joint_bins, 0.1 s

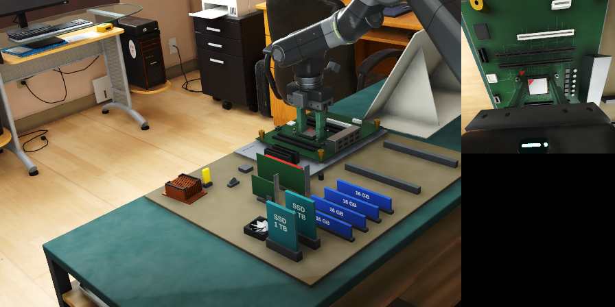R joints 3 59 56 0 66 88, 705 -100 41, 0 0 -100, -100 1 0, 47. Torso joints 475. Base. Camera -230 970 670, 69 -58 -43, -68 -73 -10

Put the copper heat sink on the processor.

128 127 128 128 129 128 109 128 128 128 128
